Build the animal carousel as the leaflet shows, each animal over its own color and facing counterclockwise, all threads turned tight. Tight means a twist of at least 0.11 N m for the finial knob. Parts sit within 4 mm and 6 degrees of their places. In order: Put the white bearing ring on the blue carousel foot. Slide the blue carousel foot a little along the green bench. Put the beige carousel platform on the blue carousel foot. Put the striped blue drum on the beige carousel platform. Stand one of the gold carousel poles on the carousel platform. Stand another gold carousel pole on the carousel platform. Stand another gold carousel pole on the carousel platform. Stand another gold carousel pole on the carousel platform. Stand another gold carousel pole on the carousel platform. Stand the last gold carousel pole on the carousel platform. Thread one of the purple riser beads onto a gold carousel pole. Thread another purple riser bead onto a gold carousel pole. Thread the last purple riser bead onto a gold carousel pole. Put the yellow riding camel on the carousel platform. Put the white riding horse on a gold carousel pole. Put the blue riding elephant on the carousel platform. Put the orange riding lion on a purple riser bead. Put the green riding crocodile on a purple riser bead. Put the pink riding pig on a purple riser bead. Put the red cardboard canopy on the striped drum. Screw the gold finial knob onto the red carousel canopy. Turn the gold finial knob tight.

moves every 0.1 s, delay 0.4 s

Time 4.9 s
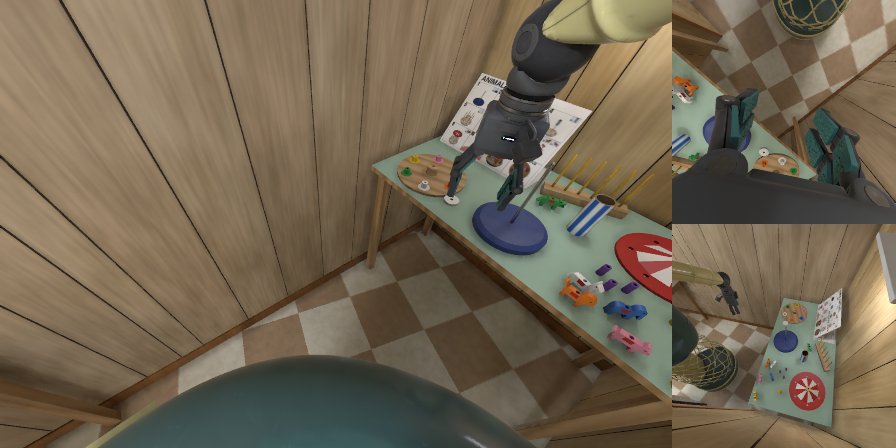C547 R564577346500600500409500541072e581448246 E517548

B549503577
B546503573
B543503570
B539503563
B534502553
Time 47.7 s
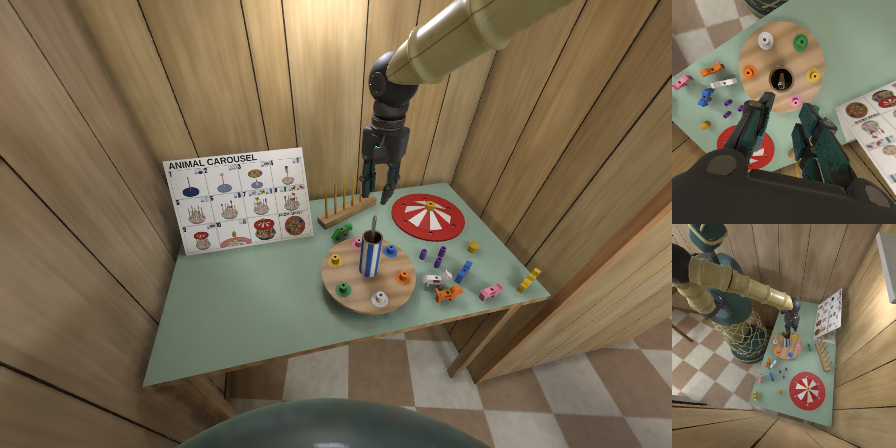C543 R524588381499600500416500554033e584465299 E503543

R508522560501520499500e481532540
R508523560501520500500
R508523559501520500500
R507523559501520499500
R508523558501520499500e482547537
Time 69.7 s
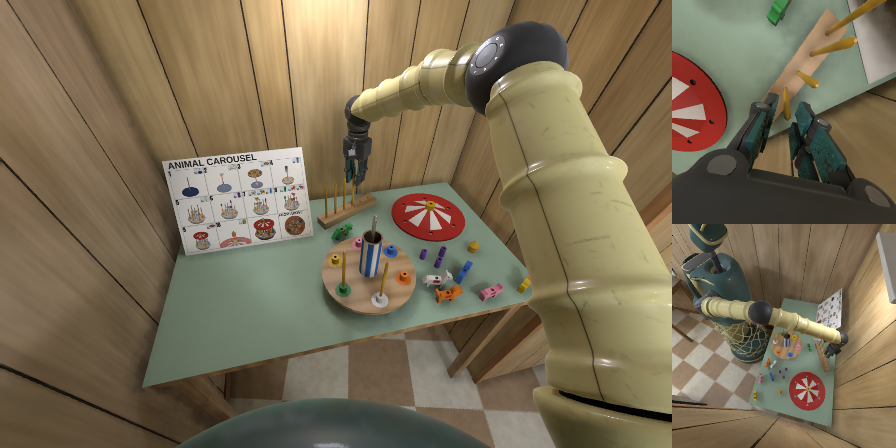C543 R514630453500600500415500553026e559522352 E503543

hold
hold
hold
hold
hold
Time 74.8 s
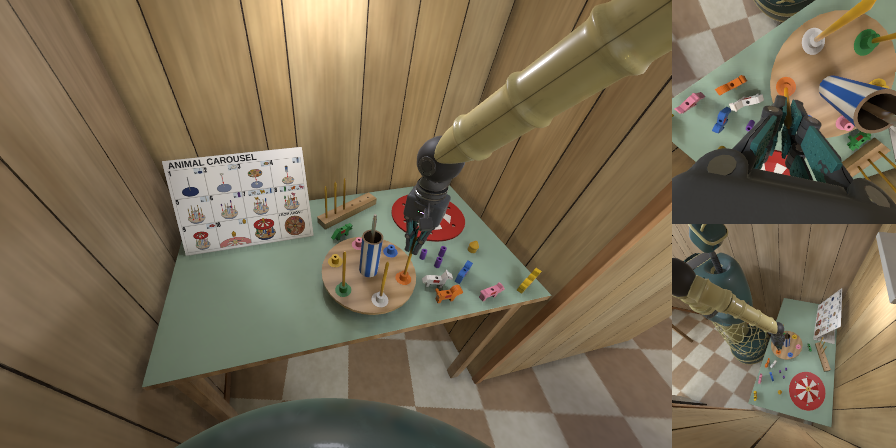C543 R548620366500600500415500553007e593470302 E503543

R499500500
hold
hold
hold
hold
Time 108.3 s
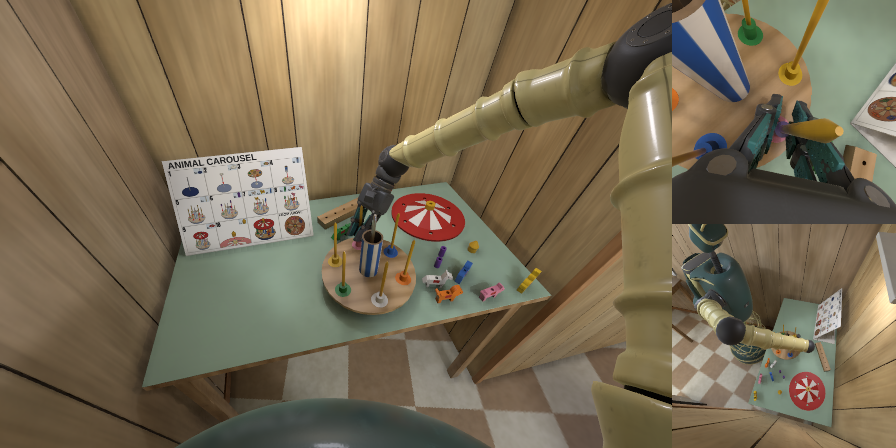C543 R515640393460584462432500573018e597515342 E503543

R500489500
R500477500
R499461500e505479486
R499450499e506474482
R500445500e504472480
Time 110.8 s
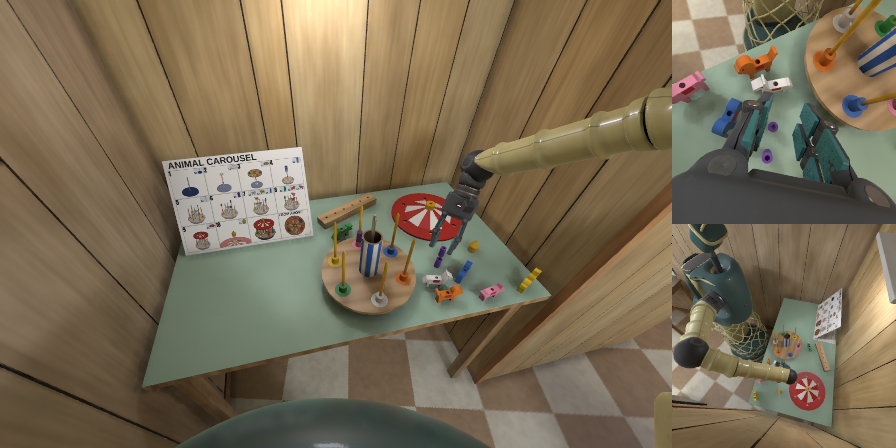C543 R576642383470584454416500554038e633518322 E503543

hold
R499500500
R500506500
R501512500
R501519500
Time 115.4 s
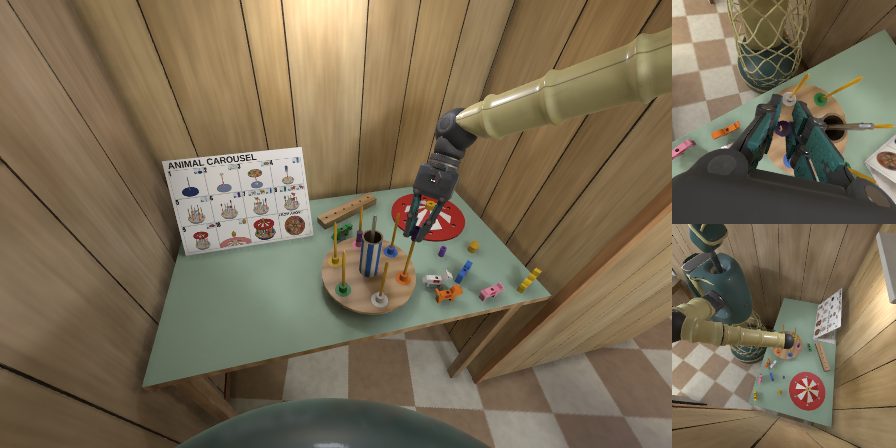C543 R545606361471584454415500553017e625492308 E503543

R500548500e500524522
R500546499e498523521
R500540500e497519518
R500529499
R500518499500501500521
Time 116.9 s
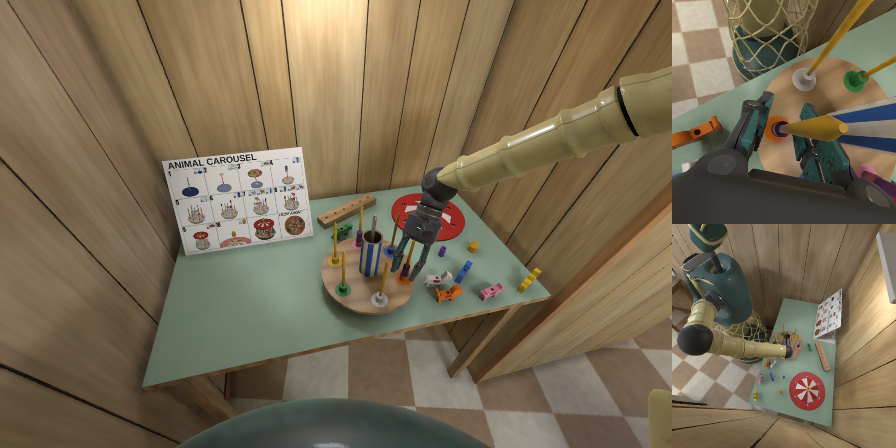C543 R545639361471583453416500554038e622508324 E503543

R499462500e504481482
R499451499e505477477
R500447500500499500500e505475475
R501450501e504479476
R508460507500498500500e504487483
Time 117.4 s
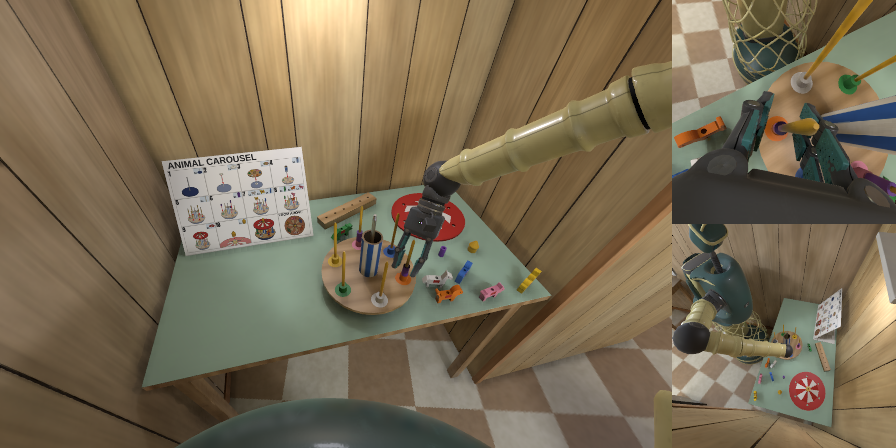C543 R545633361471583453416500554038e622505322 E503543

R517474515500496500500e505496492
R530490526499494500500e505507503
R540504533499492500500e505516511
R544514536499491500500e505522517
R544520536500492500500e503524519
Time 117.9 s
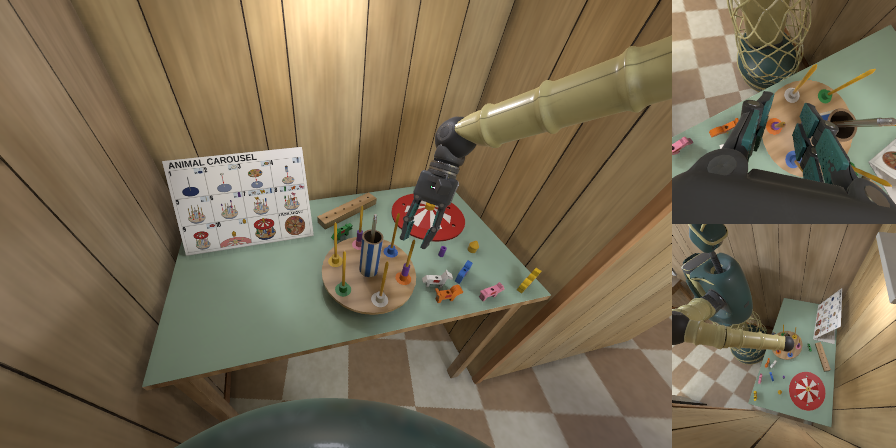C543 R548609363472584454414500552038e625494310 E503543

R542527534500492499500e501526522
R539534531501492499500e500529523
R532542527501493499500e498530524
R527549521500494499500e497533524
R519552515e497532523
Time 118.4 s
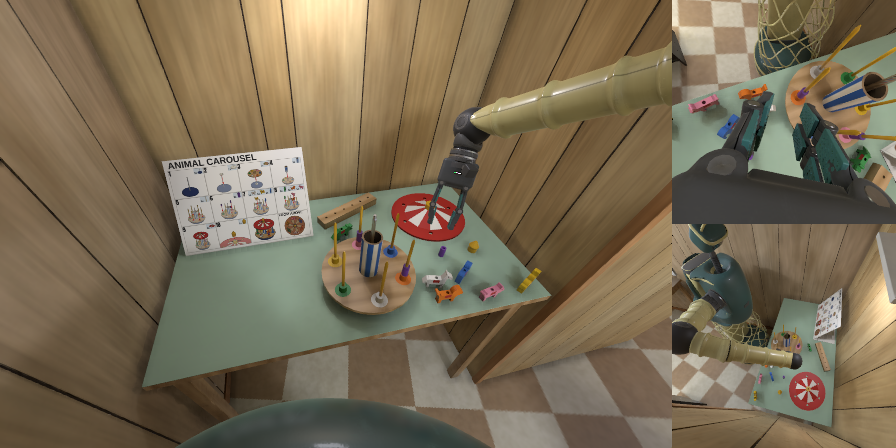C543 R569613381478583450408499540038e628502316 E503543

R512552509501498499500e498530519
R506540504
R502528501
R500513500
hold
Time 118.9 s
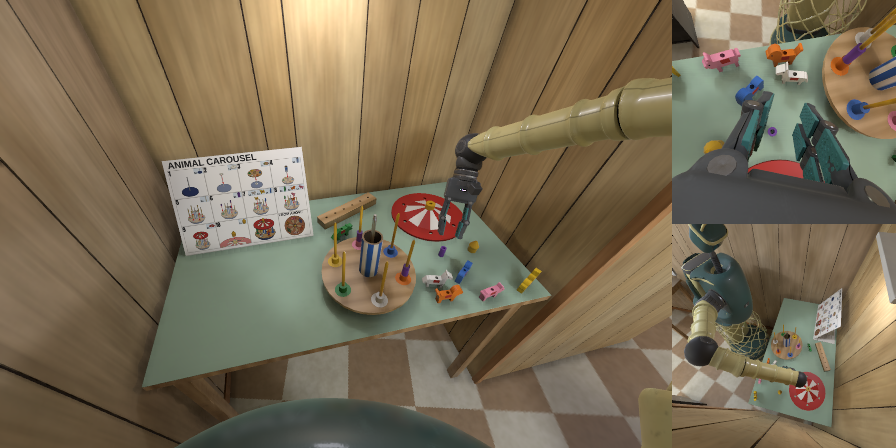C543 R583636393483583447405500530038e627520328 E503543

hold
hold
R499507500
R499515500
R499521500
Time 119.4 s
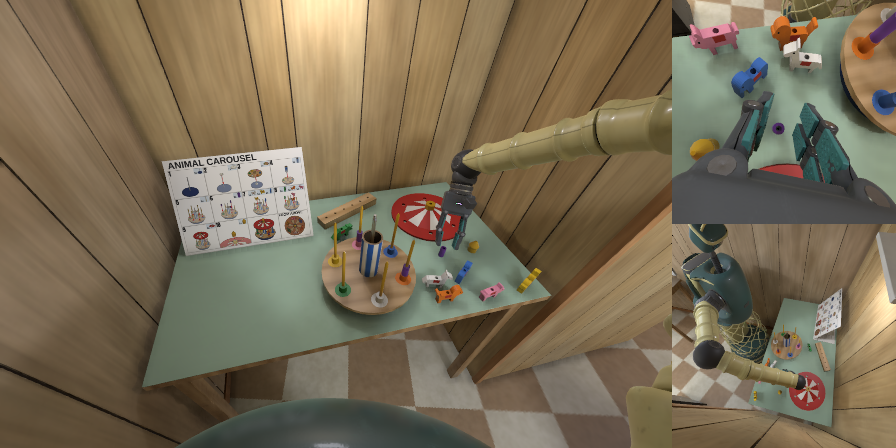C543 R584646394484584448404500530038e626526332 E503543

R500523500
R500519500
R499513499
R499505500
hold
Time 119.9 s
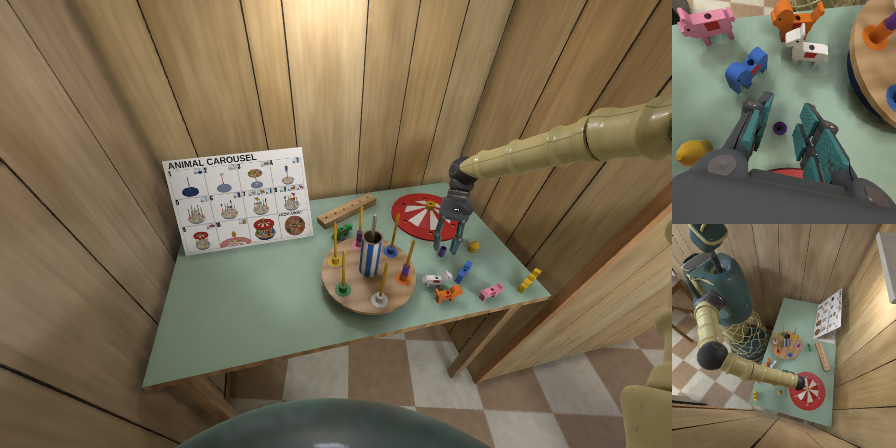C543 R584653394484584448404500530038e625529334 E503543

hold
R500500499500500500462
hold
hold
hold
hold
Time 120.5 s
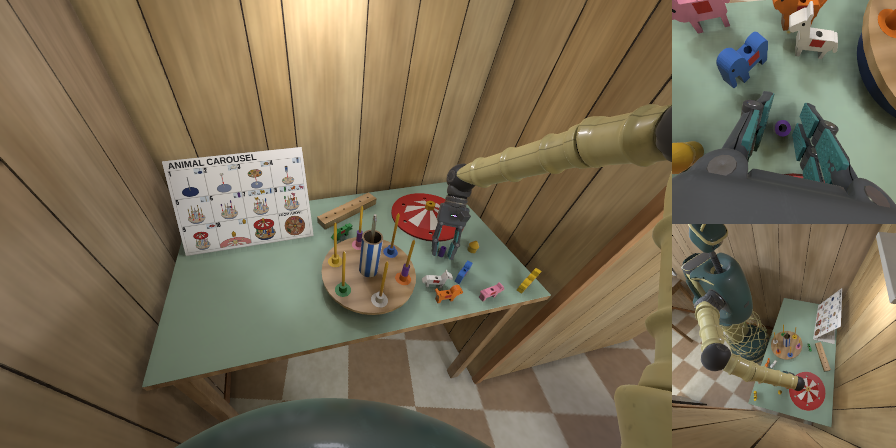C543 R584658394484584448404500530038e624532336 E503543

hold
R499490500500499500500e503496496
R499478500500498500500e504490493
R500463500500494500500
R500452500500490500500
R499444499500487500500e495469488
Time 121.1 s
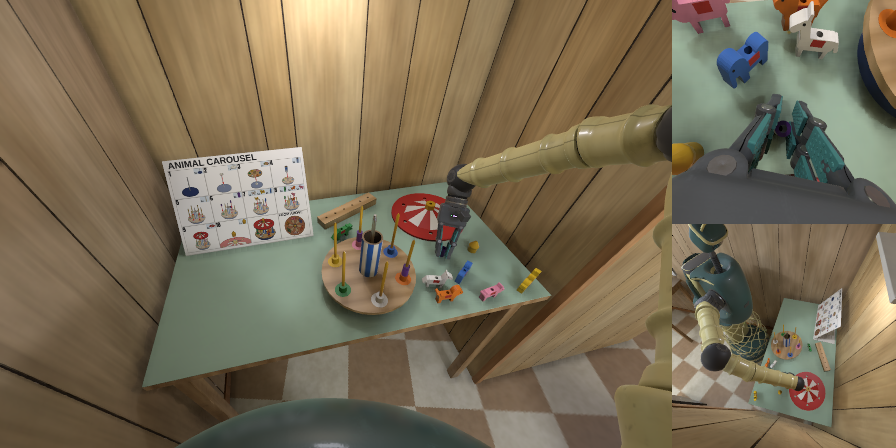C543 R584658393484584448404500530017e624532336 E503543

R498441497499485500500e495469486
R495441493499484500500e494468485
R491443489499484500500e494468484
R485447482499483499500e494468482
R481452474499482499500
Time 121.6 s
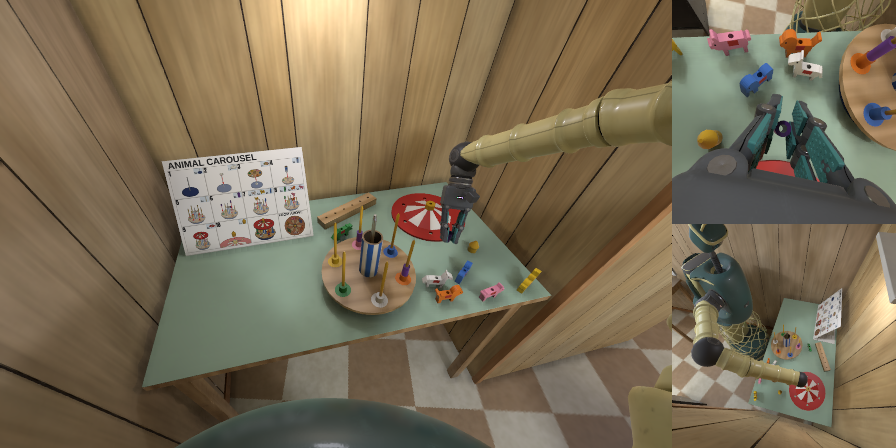C543 R584638393491584447401500517017e625521331 E503543

R475462466499483500500
R469471460499484500500e494473481
R465481457499484500500e493477484
R462487457499485500500e490480489
R458490460499486500500e485482494
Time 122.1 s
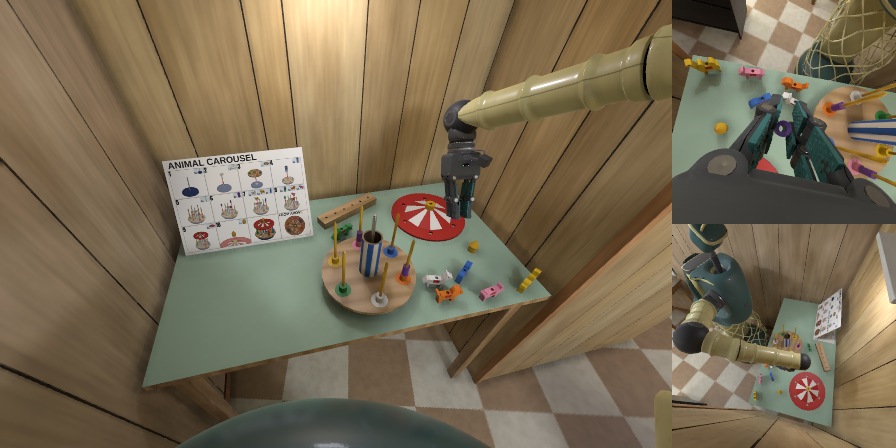C543 R578609385508584447401500486017e622503321 E503543

R453491464499485500500e479484499
R448491471499485501500e471486505
R445491478499485501500e465487509
R443491486500486500500e460489514
R442492492500486500500e456492516
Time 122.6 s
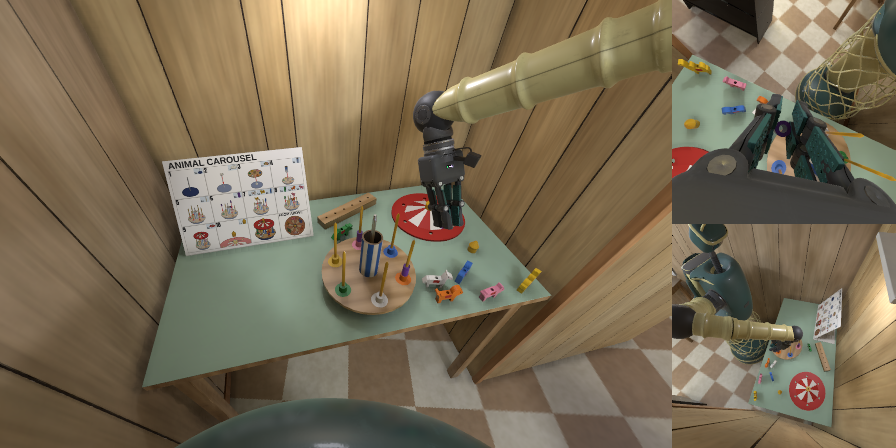C543 R560598363523584451409501458017e617491313 E503543

R441494496500486501500e454495517
R441497499499486501500e452499518
R445504500500485501500e452503520
R452512500500485501500e457506519
R468517500500488501500e468508516
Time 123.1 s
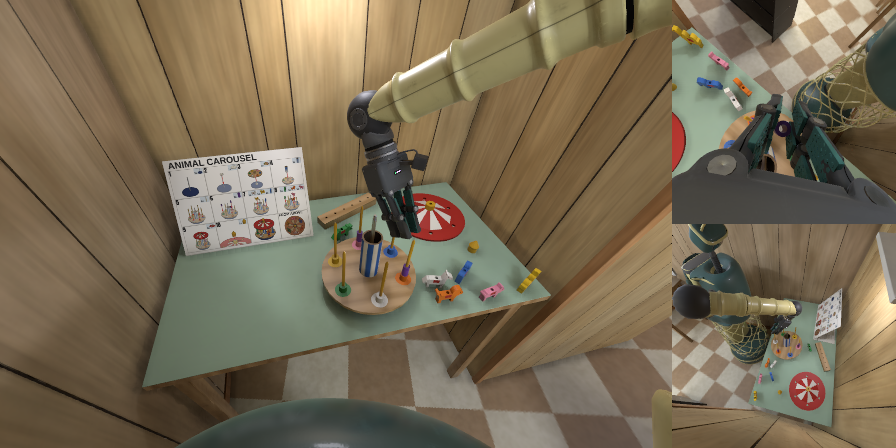C543 R532594353536584459424501435017e597484318 E503543

R485518500500492500500e483509511
R496512500
hold
hold
hold
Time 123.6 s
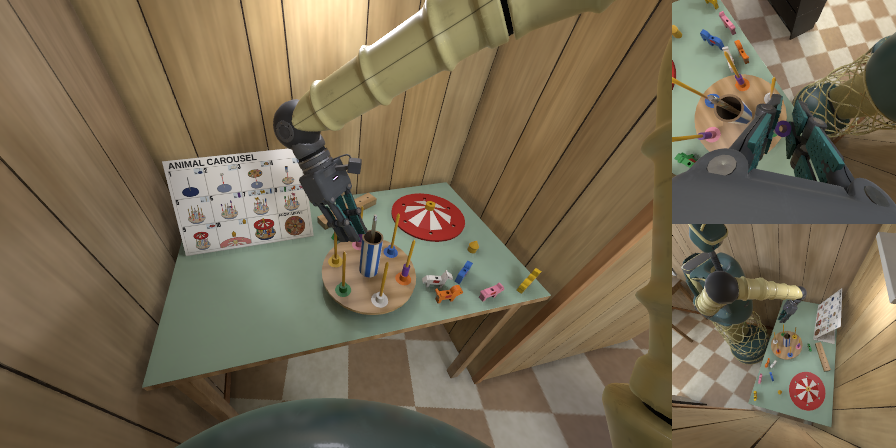C543 R506597352546584469444500417017e574485327 E503543

R501505499
R502510499
R501512500
R500512500
R499512500
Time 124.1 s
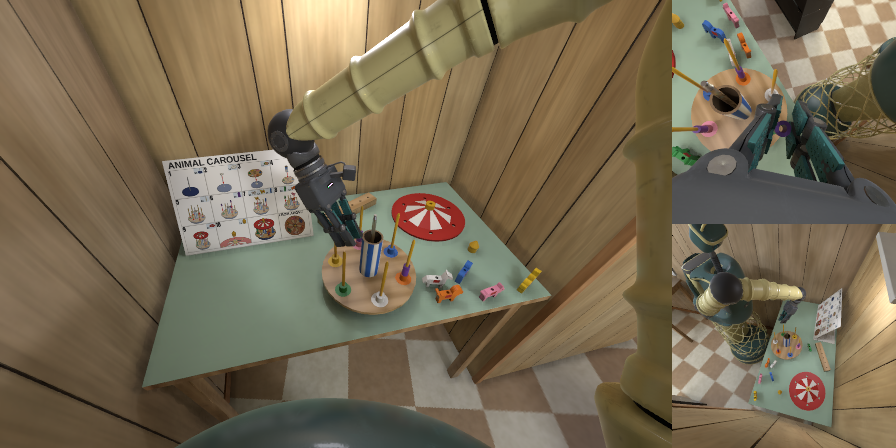C543 R505600352546584471447500415017e572487329 E503543

R500513500
R500514500e499508507
R500518500e498510509
R500527500e494513512
R499537500e491518516
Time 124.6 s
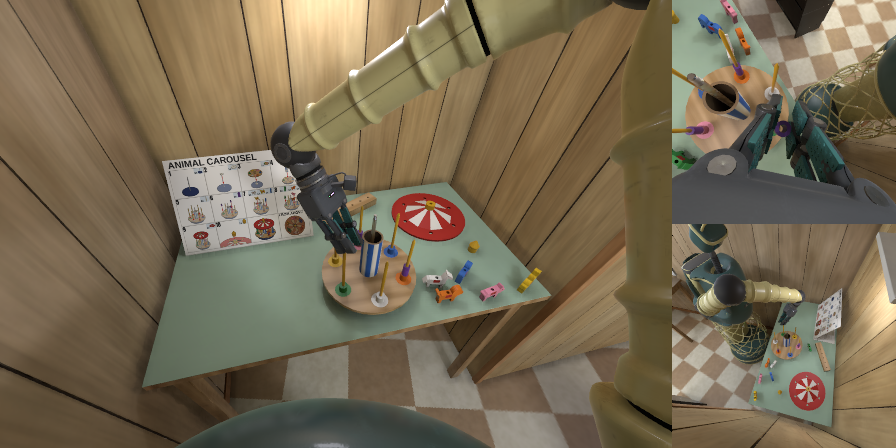C543 R505606352546584471447500415017e571489331 E503543

R499542500e489522517
R500544500e489523517
R500540499e490522516
R500533500e492519513
R500524500
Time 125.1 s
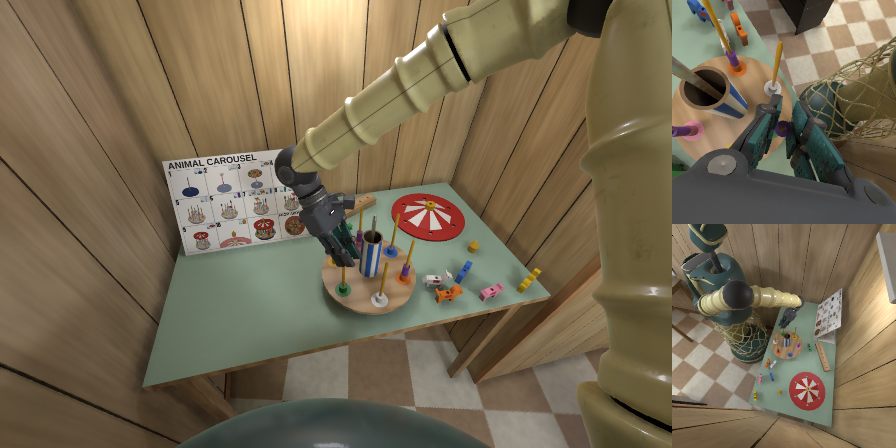C543 R505619352547583471447500415017e568496337 E503543

R500515500500500501521
R500507499
hold
hold
R499500500
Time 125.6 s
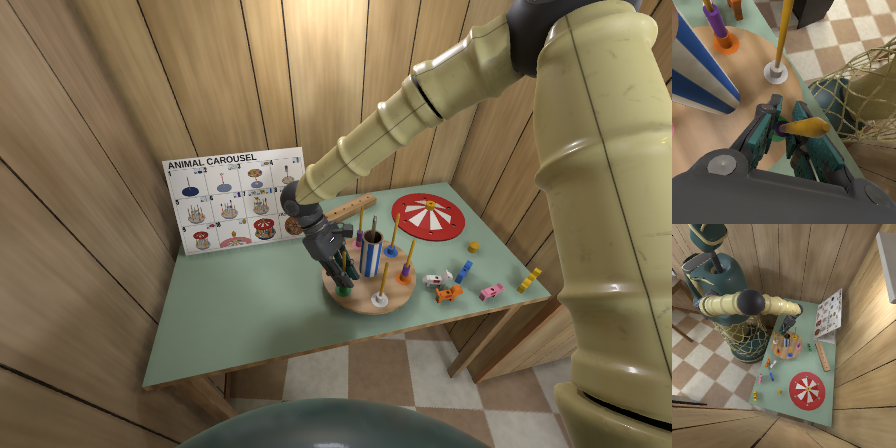C543 R505638352547583471447500415017e562506344 E503543

hold
R500500500
hold
hold
R500489500
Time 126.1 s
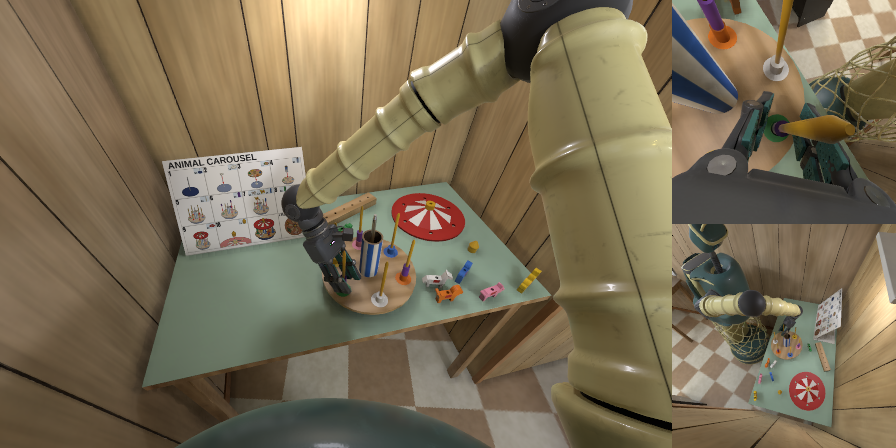C543 R505640352546584470447499415038e562508345 E503543

R500477500
R499461500e510478485
R499449499e514473481
R500441500500499500500e516469477
R502440500501496500500e517470474
R510441501501491501500e524471472
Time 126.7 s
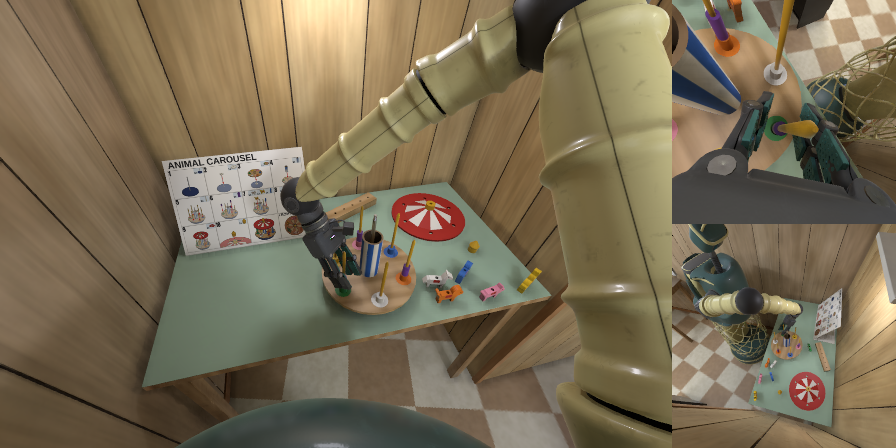C543 R505634352546584470447499415038e563504343 E503543

R521447501501485502497e532474470
R537460502501482503497e544481471
R550477503501481503500e555490473
R558494504501482503500e559500477
R560507504501484503500e560508479
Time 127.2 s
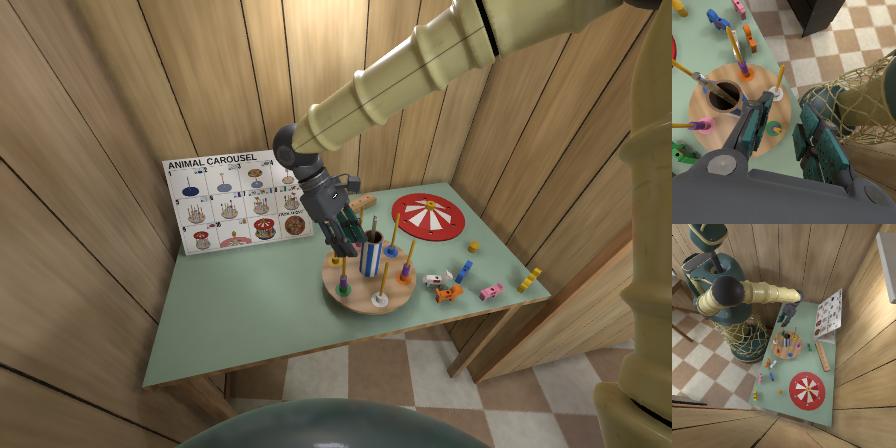C543 R508603352547585477455500411038e573489330 E503543

R560516504500486502500e558513481
R559520503500486502500e555517481
R558522503500487502500e556520479
R558522503500487502500e556522476
R558521503500487502500e555524473
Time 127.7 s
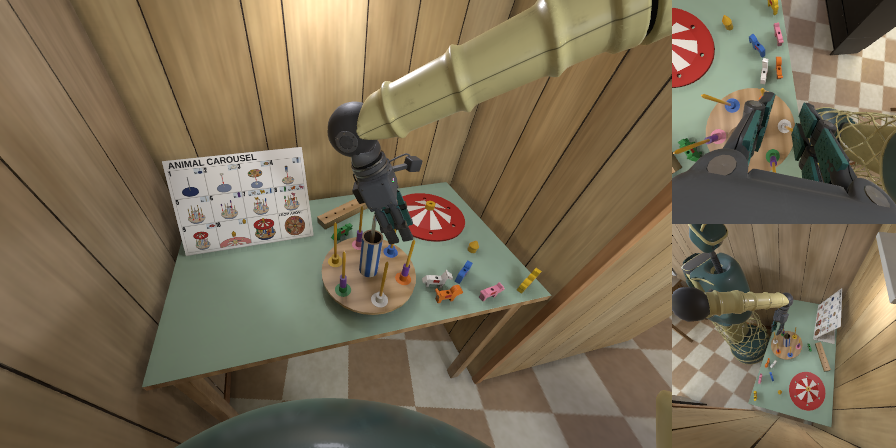C543 R536596354546589493485500401035e602485316 E503543

R558521503501487502500e555527469
R558522503501487502500e554530465
R558522503500487502500e551532463
R558521503499488502500e549535460
R558521504500488502500e547537457
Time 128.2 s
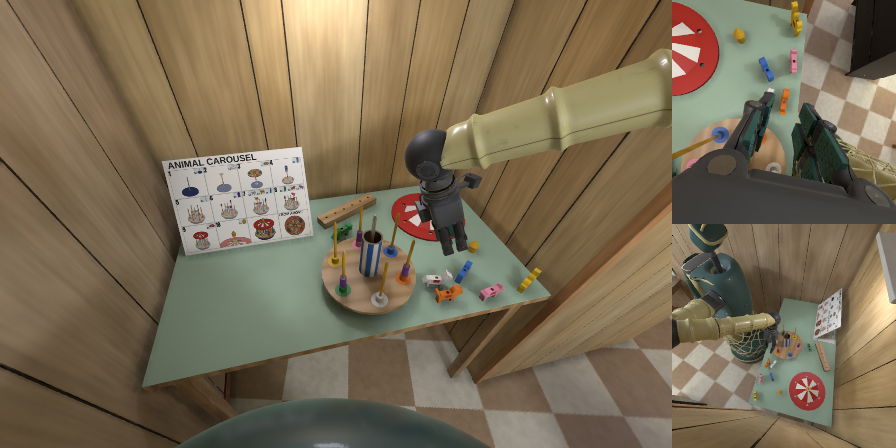C543 R567607357542591503510499400035e633496305 E503543

R558522503500487502500e544540455
R557523503500487502500e539542455
R556525503499487502500e535546455
R554527503499487502500e530547457
R550531503499486501500e525546462
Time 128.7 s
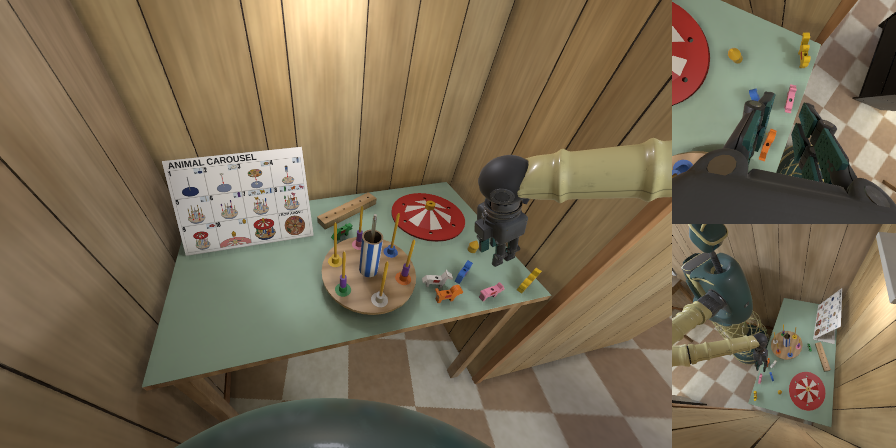C543 R598619359535593512532500405035e661514284 E503543

R542533502499487501500e519542469
R528530501499490501500
R514523501500493500500
R504513500
hold
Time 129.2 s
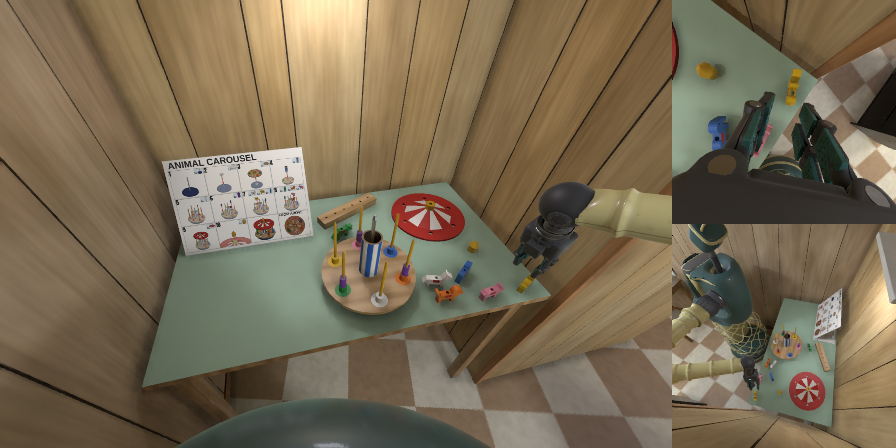C543 R627633361527595517555500416035e679539261 E503543

R499499500500500500500
hold
hold
R502509501
R503518503
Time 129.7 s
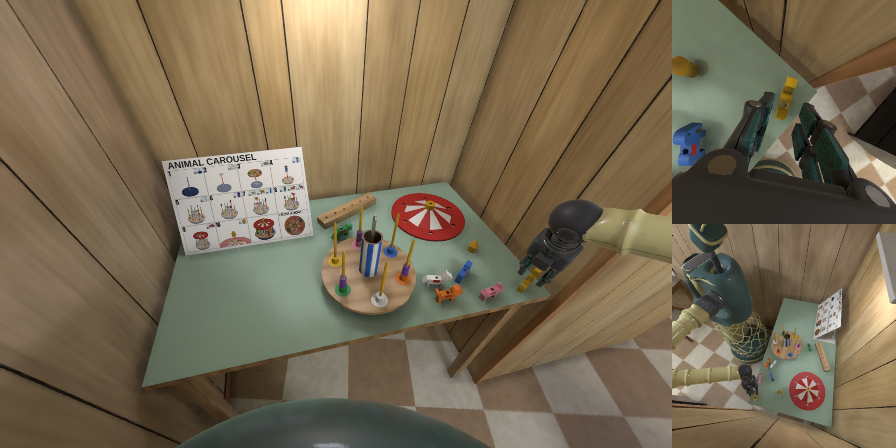C543 R633641362525595519562500421035e682547256 E503543

R503527502
R501531501e499504512
R500527499
R499518499
R499508500
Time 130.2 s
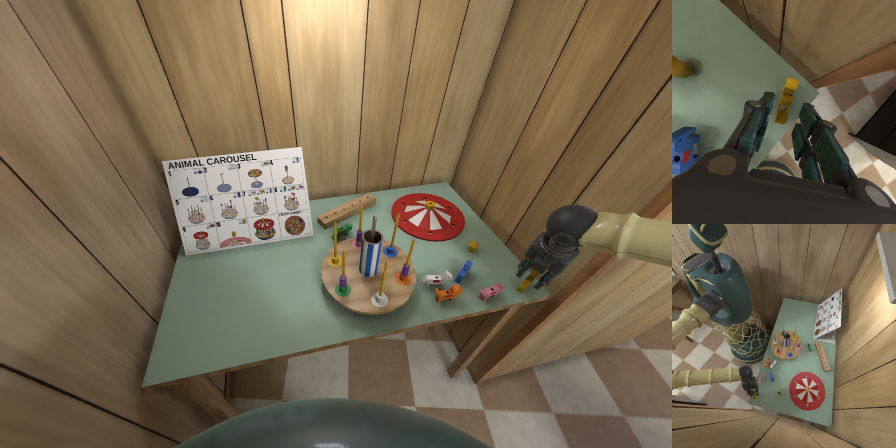C543 R634647363524595519561500421035e682547258 E503543

R499502500
hold
R500499500500500500465
hold
hold
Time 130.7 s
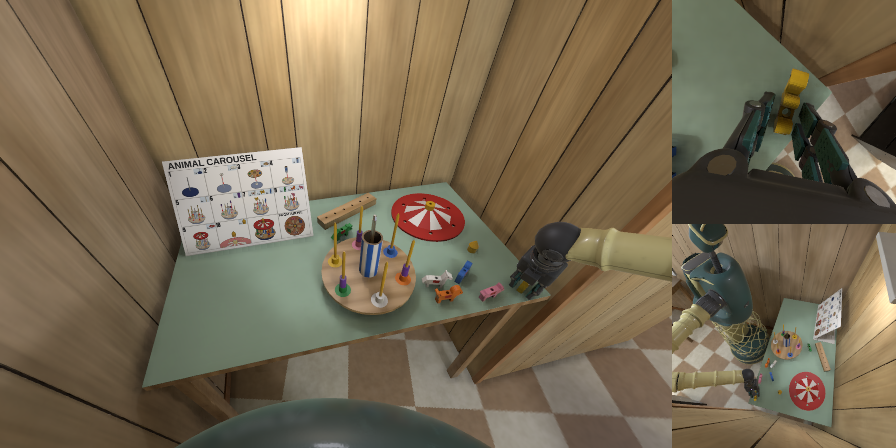C543 R634657363524595519562500421035e681548263 E503543

hold
hold
R499500500
hold
hold
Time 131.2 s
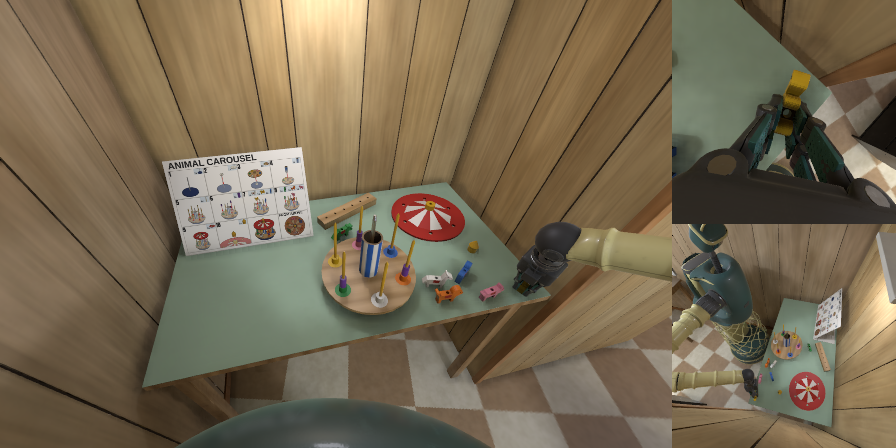C543 R634657363524595519562500421016e681548263 E503543

hold
R500490500
R499478500500503500500
R498463500500510500500e500492492
R495451500500517500500e497486497
R490445501499521500500e493476505
R484444502499523499500e488465514
R475446504499525499500e482458523
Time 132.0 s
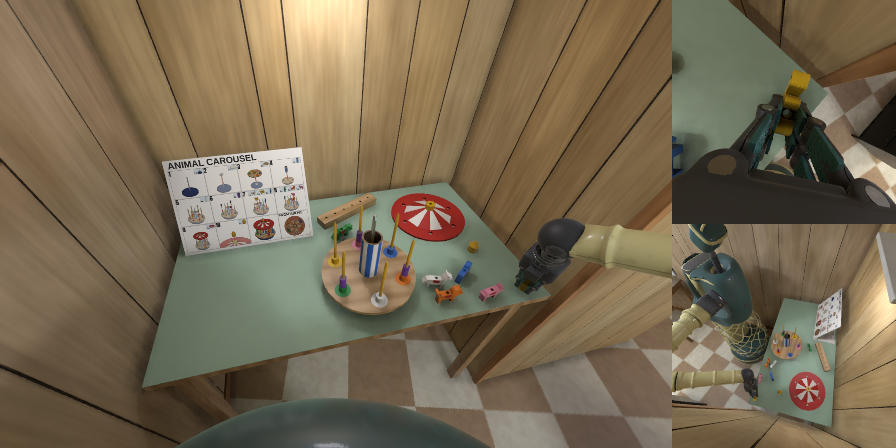C543 R634653363524595519560500420016e681547261 E503543

R468449505499526500500e477455529
R460455505499526500500e472454534
R454461506499526500500e468456537
R449468508499525500500e465459539
R446474509499523500500e463463539
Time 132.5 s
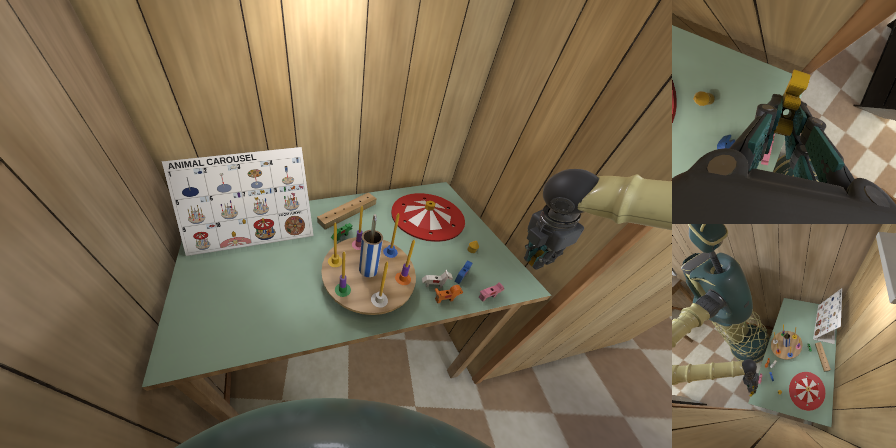C543 R627625363530595509526501404016e676534264 E503543

R444478508499522501500e461467539
R443480508500521501500e461471536
R442482508500521501500e460474534
R442482509500521500500e458476533
R442481509500522500500e458478531
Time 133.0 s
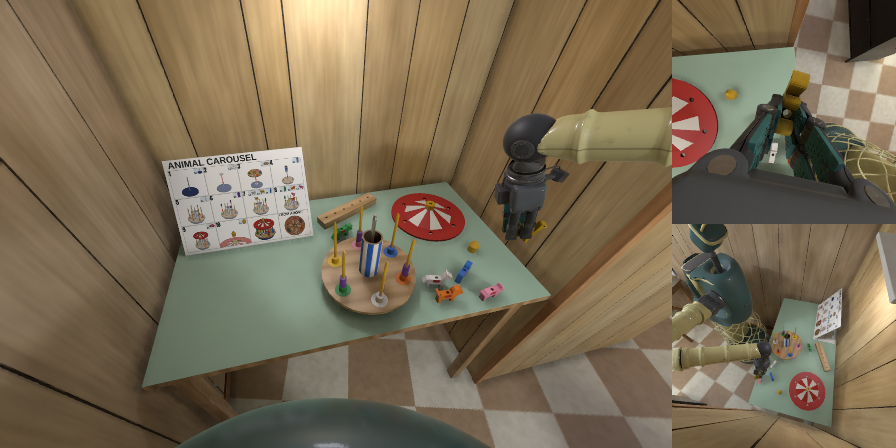C543 R603606366531595494481500402016e659511283 E503543

R442481509500522501500e458480527
R442481509500521501500e458482525
R442482509500521501500e458484523
R443482509500521501500e459485521
R442482508500522501500e458486519
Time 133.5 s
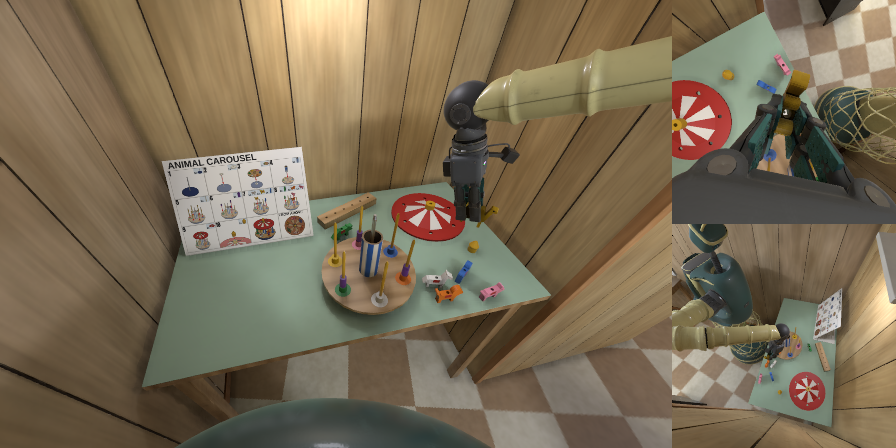C543 R573596370527595483445501417016e637497301 E503543

R442482508500522501500e458487517
R441483509500522501500e457489516
R440487510500524501500e457491515
R441494509500526501500e458494515
R445506508500529501500e461497515
